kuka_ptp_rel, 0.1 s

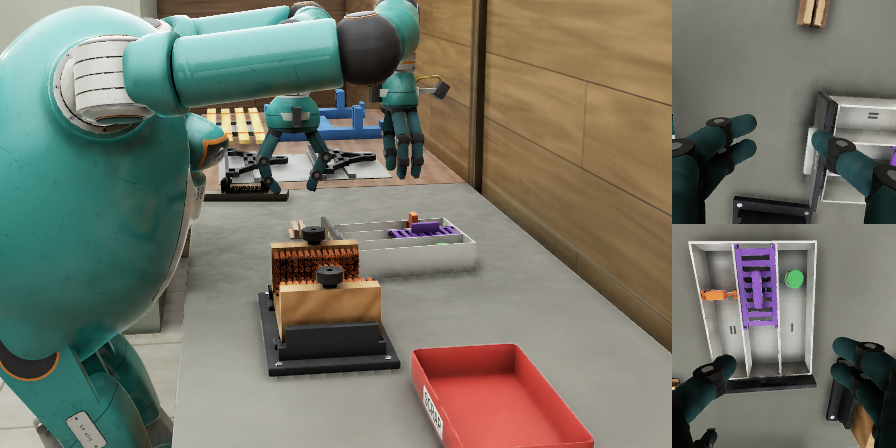R joints 108 38 -70 92 -85 99 -19, 471 -22 170, 1 -8 -100, 12 -99 8, 78, tips 0 -48 146, 12 47 147, -12 47 147. L joints 104 49 -72 132 -83 88 111, 305 59 129, -2 0 -100, 100 10 -2, 44, tips 0 31 145, 12 -30 147, -12 -30 147. Torso joints 446. Base. Camera 198 -1494 473, 11 96 -26, 99 -12 -1

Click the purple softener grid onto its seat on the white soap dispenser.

R: PTP_REL {A1 -0.03, A2 0.00, A3 0.03, A4 0.06, A5 -0.02, A6 0.02, A7 0.06}
R: GRIP(79.4)
L: PTP_REL {A1 -0.01, A2 -0.01, A3 -0.01, A4 0.05, A5 -0.01, A6 -0.01, A7 0.05}
L: GRIP(44.5)
